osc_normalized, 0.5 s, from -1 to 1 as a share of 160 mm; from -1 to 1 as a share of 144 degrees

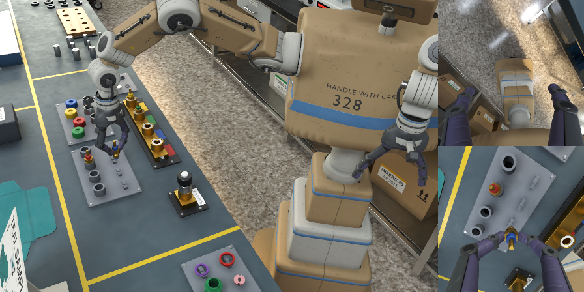R 189 -679 89, 1 0 -100, -88 47 -1, 16, tips 0 -17 145, 0 16 146. L 282 32 193, 0 0 -100, 0 -100 0, 126, tips 0 75 146, 0 -74 147. Base. Camera 1032 -276 828, -77 -10 -63, -15 99 4

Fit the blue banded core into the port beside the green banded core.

[-0.681, 0.151, 0.076, 0.000, -0.002, 0.406, 0.97, 0.000, 0.000, 0.000, 0.000, 0.000, 0.000, 0.000, 0.000, 0.000, 0.000, 0.000, 0.000, -1.00, 0.000, 0.000, 0.000, 0.000, 0.000, 0.000, 0.000, 0.000, 0.000]
